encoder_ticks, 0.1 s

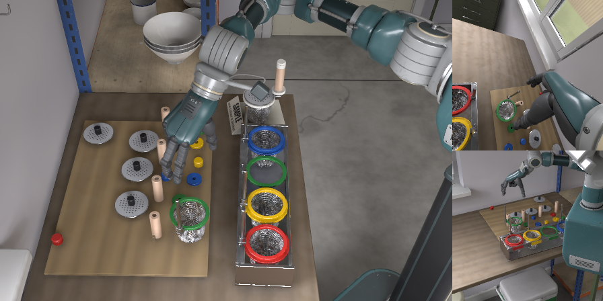R joints 104 85 -95 114 81 -64 24, 497 -337 264, -1 0 -100, 99 14 -1, 93, tips 15 -7 124, 23 101 126, 6 101 125, -10 40 66, -21 39 60. Torso joints 765. Base. Camera 915 239 1047, -45 -52 -73, -76 65 1
3234,3011,966,3345,2969,1323,2319,93,15,-7,124,23,101,126,6,101,125,-10,40,66,-21,39,60,765,0,0,2048

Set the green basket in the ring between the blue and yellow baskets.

3211,3009,925,3369,2828,1323,2527,92,15,-7,124,23,101,126,6,101,125,-10,40,65,-22,39,59,768,0,0,2048
